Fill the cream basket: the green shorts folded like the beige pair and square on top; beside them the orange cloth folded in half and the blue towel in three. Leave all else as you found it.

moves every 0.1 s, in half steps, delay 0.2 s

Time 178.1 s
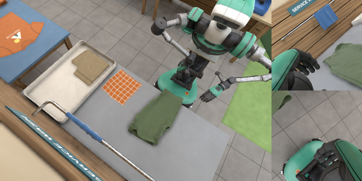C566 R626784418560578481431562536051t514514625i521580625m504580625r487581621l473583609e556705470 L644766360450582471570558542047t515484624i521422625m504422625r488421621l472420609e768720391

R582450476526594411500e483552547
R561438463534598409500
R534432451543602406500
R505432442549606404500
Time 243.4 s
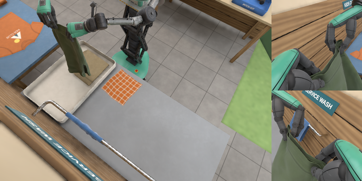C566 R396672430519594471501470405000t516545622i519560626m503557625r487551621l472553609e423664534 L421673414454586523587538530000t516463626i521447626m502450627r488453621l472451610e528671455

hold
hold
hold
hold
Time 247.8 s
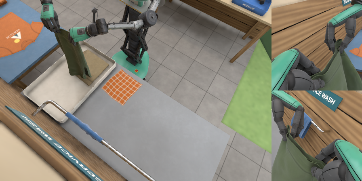C566 R396681431520594471501470405000t516545622i519560626m503557625r487551621l472553609e421675537 L421683416455586522588538530000t516463626i521447626m502450627r488453621l472451610e533678454

R518506524 L518506524
R521508527 L520506525
R519506528 L520506525498500501500
R519504528499502498500 L521506527
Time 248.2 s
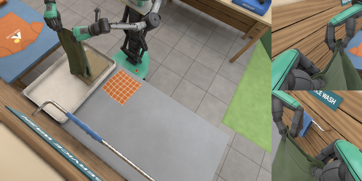C566 R399683434519594470500470405000t516545622i519560626m503557625r487551621l472553609e419682540 L424685419455586522588538530000t516463626i521447626m502450627r488453621l472451610e537681453

R519504528 L522506528
R521506530 L522506528500502500500
R521506530498502501500 L522506528
R521506530 L521506527500502503500
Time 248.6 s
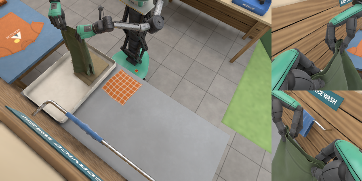C566 R403685440518593469499469405000t516545622i519560626m503557625r487551621l472553609e417690545 L428686425454586522587539530000t516463626i521447626m502450627r488453621l472451610e544684452

R519506528 L521506527
R521506527499502498500e494522527 L521508524
R518508524 L520508523
R517510522 L517510522498502501500
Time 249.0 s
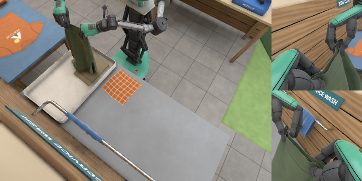C566 R407686446517593468499468405000t516545622i519560626m503557625r487551621l472553609e416696550 L432688430453586522587540529000t516463626i521447626m502450627r488453621l472451610e551688452

R514512522498502501500 L517512520498500501500
R517512522498504501500 L516514518
R517514522497504500500 L516514518500498500500
R517516522497506500500 L516516521498496501500
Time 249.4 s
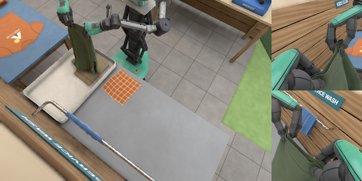C566 R411689450517593467497467406000t516545622i519560626m503558625r487551621l472553609e416701556 L436690435452585521587541529000t516463626i521447626m502450627r488453621l472451610e556690452

R518518524497506500500 L517520520498496501500
R518518524498506501500 L518520521498496501500
R518520524498508501500 L517520520498496501500e532502504
R520520523498508501500 L517522520498496501500
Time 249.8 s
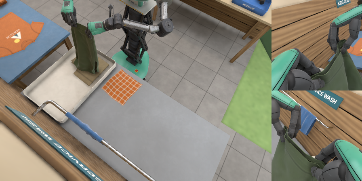C566 R415693455515592464493465407000t516545622i519560626m503558625r487551621l472553609e416708563 L440695439451585519585542531000t516463626i521447626m502450627r488453621l472451610e564692453

R518520521497508500500 L517522520498496501500
R518518521497508500500 L516522518498496501500
R516520521498508501500 L515520517498494501500
R514518519498506501500 L515520517498494501500
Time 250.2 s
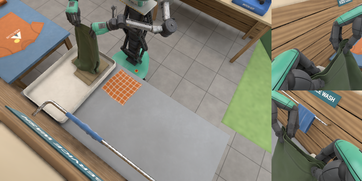C566 R419697460512592462487463408000t516545622i519560626m503558625r487551621l472553609e418713569 L443699443449585517584544533000t516463626i521447626m502450627r488453621l472451610e570693454

R515518517498506501500 L513516515500496503500
R513514515497506500500 L512514511
R511512512497506500500 L509512511498498501500
R509510511498504501500 L508510509498496501500
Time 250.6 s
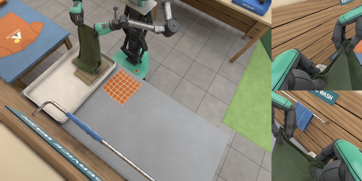C566 R422701463510591460484462409000t516545622i519560626m503558625r487551621l472553609e419716573 L446703446448584514582545536000t516463626i521447626m502450627r488453621l472451610e573695456

R507508508498502501500 L505508506
R504502505 L504504505
hold
L500500500
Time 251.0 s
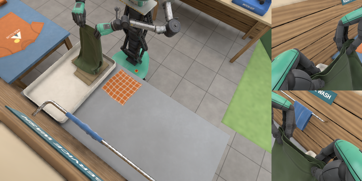C566 R424704465508590458481460410000t516545622i519560626m503558625r487551621l472553609e421719576 L447705447446583513581546538000t516463626i521447626m502450627r488453621l472451610e576696457

L500500500
hold
hold
hold
